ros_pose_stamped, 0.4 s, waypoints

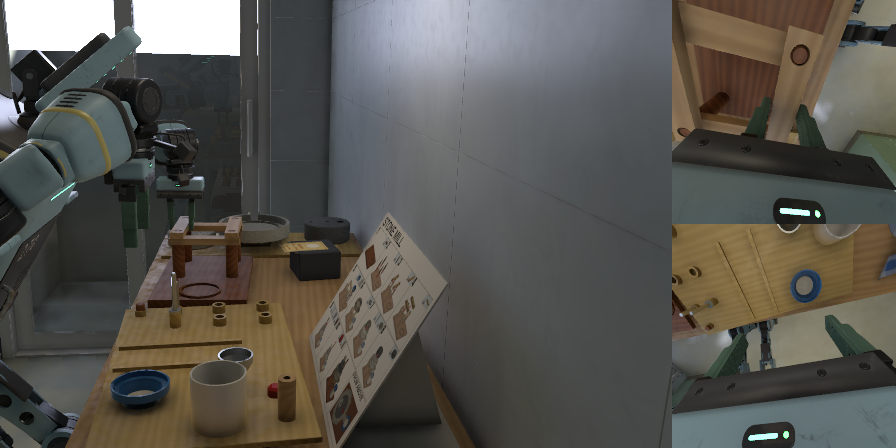R 373 -319 1076, -1 -1 -100, 0 -100 1, 108. L 380 271 935, -1 1 -100, -100 4 1, 36. Base. Camera 561 -1394 1358, 12 96 -24, 99 -12 3
right_pose: {position: {x: 0.3731, y: -0.3193, z: 1.0761}, orientation: {x: 1.000, y: 0.001, z: -0.004, w: 0.004}}
right_gripper: {position: 0.1082}
left_pose: {position: {x: 0.3800, y: 0.2707, z: 0.9347}, orientation: {x: -0.692, y: 0.722, z: 0.005, w: 0.002}}
left_gripper: {position: 0.0361}
base: {forward: 0.0000, left: 0.0000, turn_left: 0.000}

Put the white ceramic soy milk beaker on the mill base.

right_pose: {position: {x: 0.4060, y: -0.3563, z: 1.0413}, orientation: {x: 0.998, y: -0.063, z: -0.005, w: 0.003}}
right_gripper: {position: 0.1040}
left_pose: {position: {x: 0.3801, y: 0.2719, z: 0.9568}, orientation: {x: -0.701, y: 0.713, z: 0.008, w: -0.002}}
left_gripper: {position: 0.0441}
base: {forward: 0.0000, left: -0.0002, turn_left: 0.000}
